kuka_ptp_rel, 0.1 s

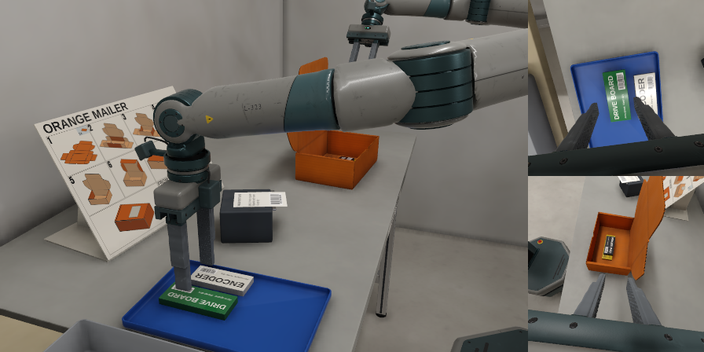R joints 92 46 -88 78 121 -76 -65, 690 -226 1021, -3 57 -82, 100 7 2, 42. L joints 82 64 -92 51 93 -80 -3, 605 717 855, -1 0 -100, 17 -99 0, 69. Torso joints 689. Base. Camera 152 1242 1292, 48 -79 -37, -86 -52 -1

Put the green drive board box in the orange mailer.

R: PTP_REL {A1 0.00, A2 -0.05, A3 -0.01, A4 -0.06, A5 0.00, A6 -0.02, A7 -0.01}
L: PTP_REL {A1 -1.96, A2 -0.66, A3 0.25, A4 -0.98, A5 0.41, A6 1.63, A7 -0.39}
